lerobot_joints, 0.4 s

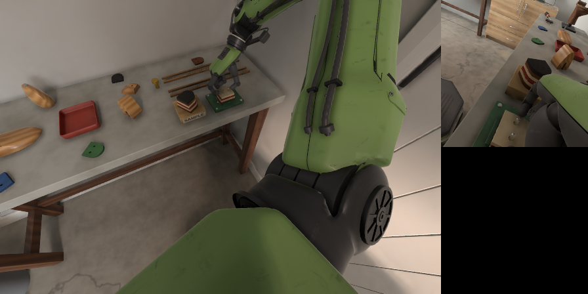R joints -44 134 82 68 79, 450 -348 36, -23 5 -97, 22 98 -1, 28, tips 16 18 107, 16 76 108, 6 45 62, -10 43 56. Torso joints 487. Base. Camera 103 -43 427, 40 -33 -86, -63 -78 0
{"j1.pos": -43.6, "j2.pos": 133.9, "j3.pos": 82.4, "j4.pos": 67.8, "j5.pos": 78.8, "grip.pos": 29, "thumb_x.pos": 15.7, "thumb_y.pos": 18.0, "thumb_z.pos": 107.1, "index_x.pos": 16.1, "index_y.pos": 76.2, "index_z.pos": 107.8, "middle_x.pos": 6.4, "middle_y.pos": 45.1, "middle_z.pos": 62.5, "ring_x.pos": -9.9, "ring_y.pos": 43.1, "ring_z.pos": 55.8, "t1.pos": 486.9, "forward.pos": 0.0, "left.pos": 0.0, "turn_left.pos": 0.0}

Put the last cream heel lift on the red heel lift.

{"j1.pos": -43.7, "j2.pos": 134.0, "j3.pos": 82.3, "j4.pos": 67.8, "j5.pos": 78.8, "grip.pos": 30, "thumb_x.pos": 15.7, "thumb_y.pos": 16.5, "thumb_z.pos": 107.6, "index_x.pos": 16.1, "index_y.pos": 77.7, "index_z.pos": 107.8, "middle_x.pos": 6.4, "middle_y.pos": 44.3, "middle_z.pos": 63.2, "ring_x.pos": -9.9, "ring_y.pos": 42.4, "ring_z.pos": 56.5, "t1.pos": 486.9, "forward.pos": -0.1, "left.pos": 0.0, "turn_left.pos": 0.0}
